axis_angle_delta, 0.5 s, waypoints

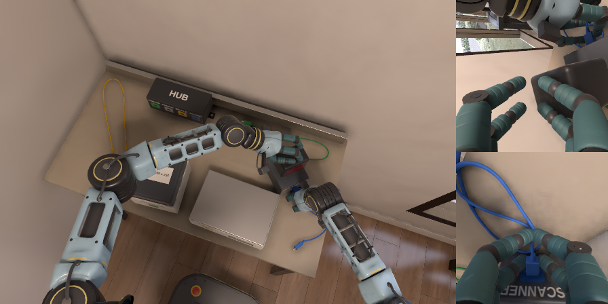R 548 -111 34, 19 15 -97, -75 66 -4, 0, tips 18 -4 130, 19 6 131, -19 14 131, -19 -12 131. L 614 -38 200, 27 -79 -54, -17 51 -84, 13, tips 19 15 131, 19 -15 131, -19 -15 131, -19 15 131. Base. Camera 217 1 1084, 34 15 -93, 40 -92 0

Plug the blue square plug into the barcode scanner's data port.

right position: 0.1 -0.1 1.2; rotation: 0.53 0.83 -0.14 0.2; gripper: 1.7; thumb: 0.0 -1.7 0.0; index: 0.0 1.5 0.0; middle: 0.0 0.7 0.0; ring: 0.0 -0.9 0.0
left position: -0.1 0.0 1.2; rotation: -0.30 -0.64 -0.70 0.8; gripper: 8.3; thumb: 0.0 5.1 -0.6; index: 0.0 -3.0 0.0; middle: 0.0 -3.0 0.0; ring: 0.0 4.9 -0.5
base: 0.0 0.0 0.0
